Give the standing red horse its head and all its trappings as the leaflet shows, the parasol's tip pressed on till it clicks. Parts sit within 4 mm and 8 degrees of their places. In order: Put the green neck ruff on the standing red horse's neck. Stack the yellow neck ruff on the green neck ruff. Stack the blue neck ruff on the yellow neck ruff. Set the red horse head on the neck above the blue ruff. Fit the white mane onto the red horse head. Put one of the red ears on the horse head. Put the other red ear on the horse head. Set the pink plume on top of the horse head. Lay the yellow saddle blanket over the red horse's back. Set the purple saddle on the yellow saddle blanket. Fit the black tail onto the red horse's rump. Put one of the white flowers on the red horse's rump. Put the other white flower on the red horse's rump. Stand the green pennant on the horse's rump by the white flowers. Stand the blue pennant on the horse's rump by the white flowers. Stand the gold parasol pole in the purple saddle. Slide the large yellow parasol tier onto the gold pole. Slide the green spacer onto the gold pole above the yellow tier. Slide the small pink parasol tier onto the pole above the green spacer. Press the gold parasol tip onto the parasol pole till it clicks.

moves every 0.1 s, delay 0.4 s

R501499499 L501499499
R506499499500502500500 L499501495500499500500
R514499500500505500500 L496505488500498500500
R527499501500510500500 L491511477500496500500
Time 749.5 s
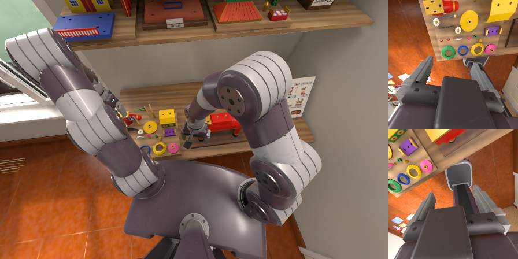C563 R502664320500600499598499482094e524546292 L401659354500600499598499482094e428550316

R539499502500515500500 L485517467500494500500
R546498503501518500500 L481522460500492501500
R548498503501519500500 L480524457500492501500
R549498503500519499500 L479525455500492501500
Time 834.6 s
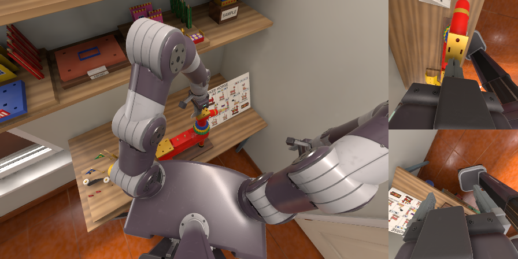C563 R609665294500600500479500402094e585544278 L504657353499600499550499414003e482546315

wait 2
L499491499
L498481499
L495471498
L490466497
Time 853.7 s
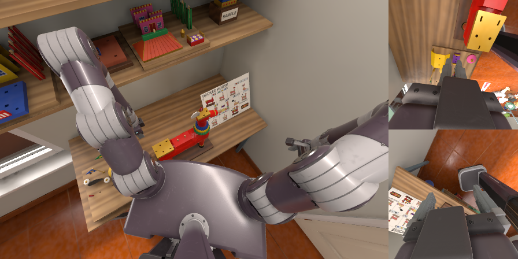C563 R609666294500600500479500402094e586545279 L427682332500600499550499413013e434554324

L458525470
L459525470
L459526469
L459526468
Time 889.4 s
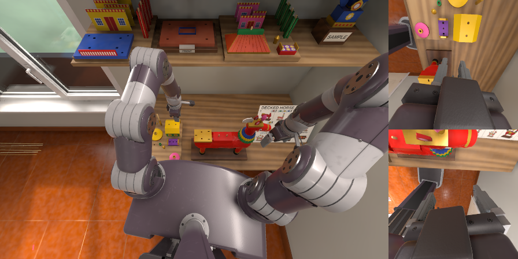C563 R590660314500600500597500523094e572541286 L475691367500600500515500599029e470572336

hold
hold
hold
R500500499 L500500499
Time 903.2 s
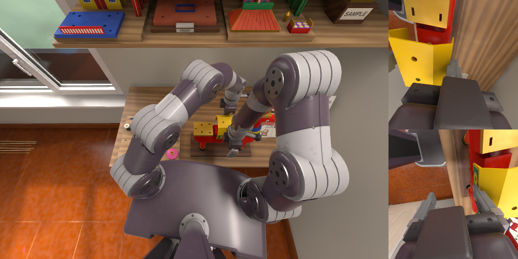C563 R543674314500600498500502600091e545549298 L542673360500600501501499600000e505572320

hold
R498503505 L498506493
R498509505 L497512493
R498513506 L497516494
R498515506 L497518495
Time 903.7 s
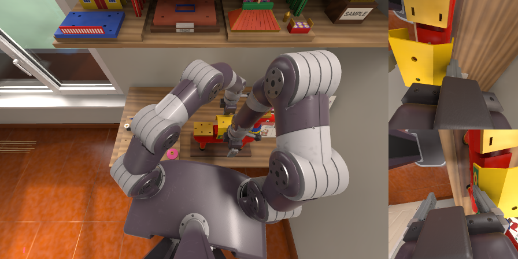C563 R543674315500600498501502600091e545549299 L542673360500600501501499600000e505572320

R498515506 L498519494
R499515505 L498519493
R499514505 L498517493
R499512506 L498516493
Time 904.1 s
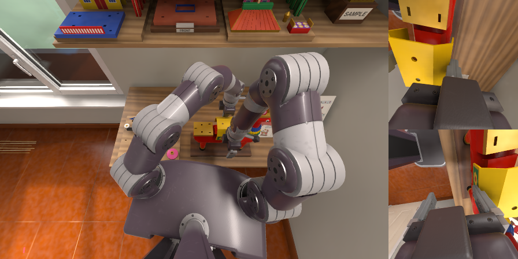C563 R543679315500600498500502600091e544552302 L542678360500600502501498600000e505574321

R499509506 L498512494
R499507505 L498509494
R499505505 L498508493
R499505505 L498507493
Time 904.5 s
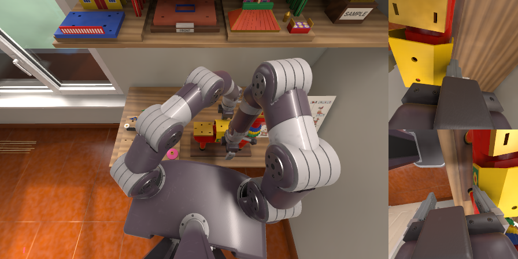C563 R542686315500600498501502600091e543558306 L541685360501600501501499600000e507579322

R499506505 L498508493
R499506506 L498509494
R498506506 L498509494
R498505506 L498508494
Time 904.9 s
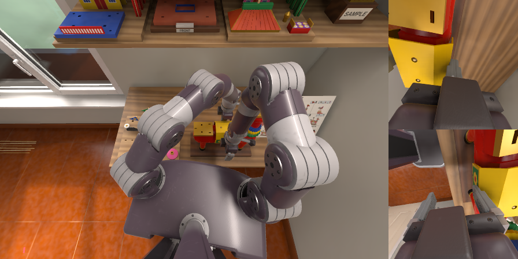C563 R542689315500600498500502600091e543562308 L541689360501600501501499600000e507582323

R499502506
R499500506
hold
L498502493
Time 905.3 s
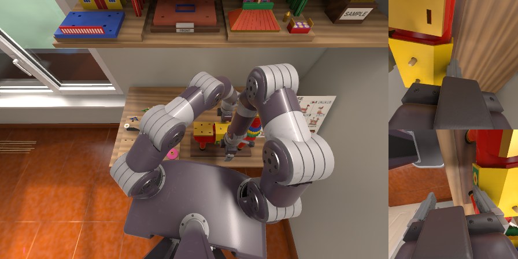C563 R542692314500600498500502600091e543565310 L541692360500600501501499600000e508584324

hold
R498499505 L498502494
R498499502 L498501498
R499499499 L498501501
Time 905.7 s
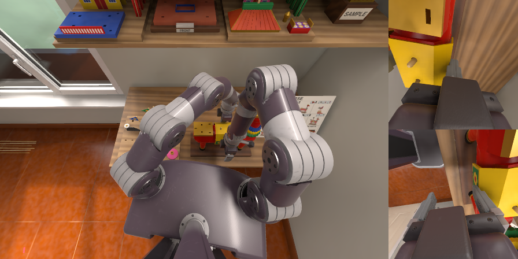C563 R543693315500600499500501600091e543566311 L541693360500600502501498600000e508585324

R499499496 L498501504
R499499494 L498500505
L499499503
hold
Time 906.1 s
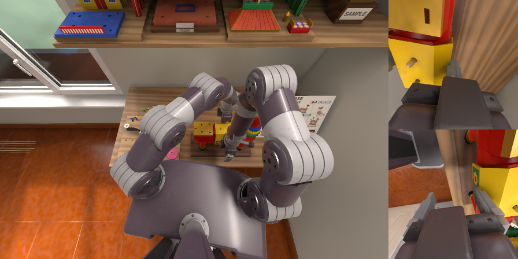C563 R542693314500600500501500600093e543566311 L541693361500600501501499600000e508585325

R500499498
hold
hold
R499499499 L499499500
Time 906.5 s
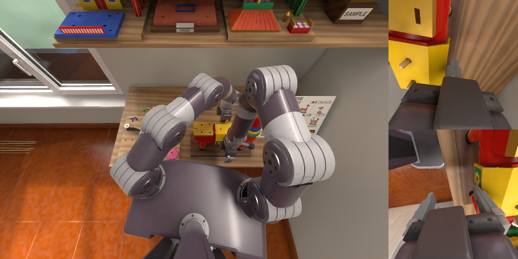C563 R542693313500600500500500600094e543566310 L541694362500600500502500600000e508587325

R498499499
L498499499
R498500499
hold
hold
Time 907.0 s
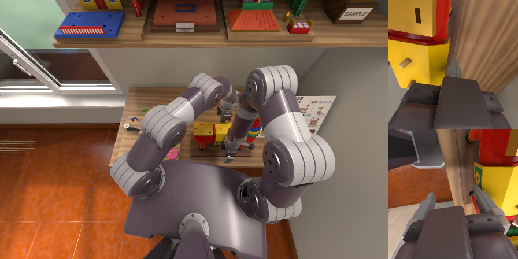C563 R542693313500600500500500600094e543566310 L541693362500600500502500600000e508587326

R500498499 L500497499
R500490499 L500490499
R501481499 L498481499
R508469499500501500500 L494470500500504500500
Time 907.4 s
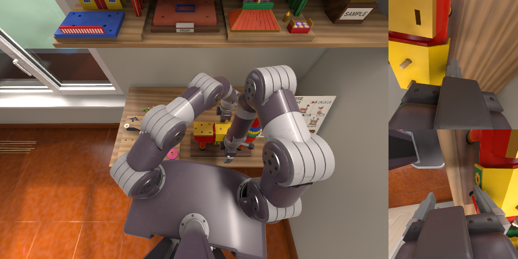C563 R542693313500600500500500600094e542566310 L541693362500600500502500600000e508587326

R517460499500503500500 L489462502500509500540
R531461499500506500500 L480463506500518500540
R542467498500509500500 L473470508500527501540
R549475496500510500500 L473481508500531501529
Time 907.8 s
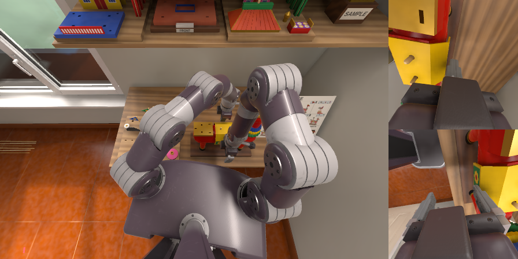C563 R542689313500600501500499600094e543562307 L541689362500600500502500600000e507584325

R554479493500510499500 L476490507500533501500
R554482489499510499500 L475501507500533501500
R553483486499510499500 L470509507500532501500
R552483482500510498500 L466516507500532500500
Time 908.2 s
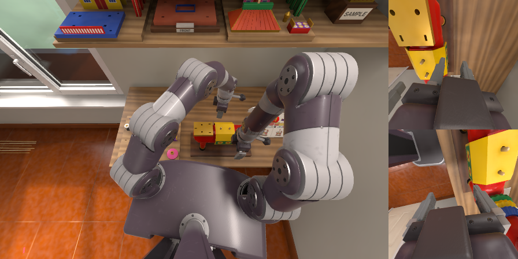C563 R554674313499600501509499600094e553548297 L533675365500600500526500596040e501572324

R551483478500511498500 L464519507500532500500
R549483474499511498500 L466518506500532501500
R548484472499511499500 L467518504501532501500
R543488470499510499500 L468518502501532501500
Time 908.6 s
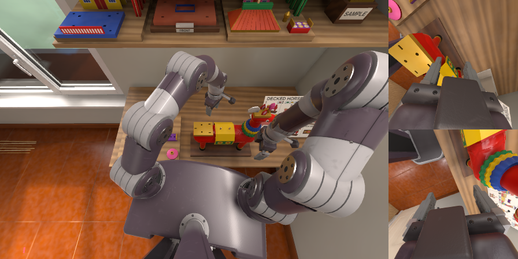C563 R576666309499600501523499597094e566542287 L522675368500600500568500573056e494569326

R537495470499509498500 L469518501500532501500
R530510473499508498500 L468519499500533501500
R523526478499506499500 L467519498501532500500
R517541483499504499500 L468519496501532500500
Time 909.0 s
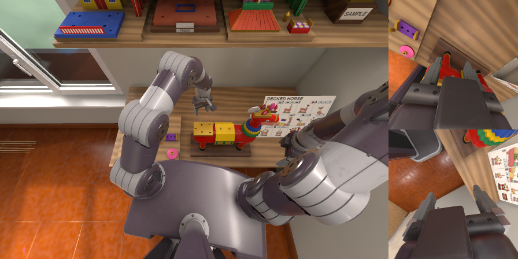C563 R597659299499600502538499592094e574539276 L508683371500600500594500533056e488572331

R513550486500503499500 L469519494500532501500
R509552489500503499500 L471518491500532501500e487507509
R506550491 L471518489501532501500
R503538494 L472518487501532501500
